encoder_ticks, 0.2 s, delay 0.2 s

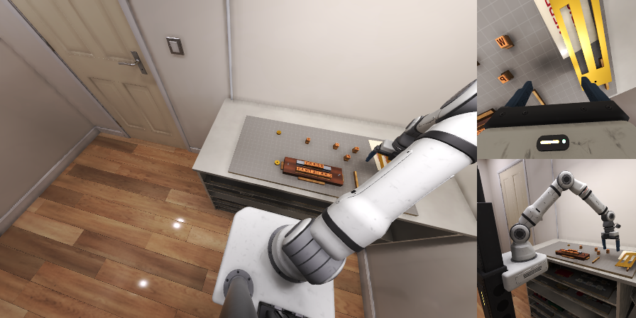R joints 37 41 94 -8 42 -11, 522 -373 945, -2 -11 -99, -34 -94 11, 99. Torso joints 557. Base. Camera -9 168 1574, 52 14 -84, 26 -97 0
2468,2520,3112,1955,2530,1920,99,557,0,0,2048

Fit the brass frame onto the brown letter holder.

2524,2622,2942,1946,2578,1659,99,557,0,0,2048
